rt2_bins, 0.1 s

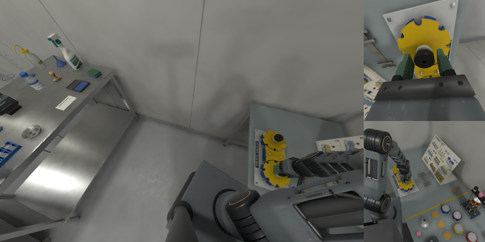R 350 -162 957, 0 0 -100, -27 96 0, 53. Base. Camera -3 204 1600, 43 28 -86, 55 -84 0

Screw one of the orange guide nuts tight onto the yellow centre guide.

0 128 128 130 128 128 128 98 128 128 128
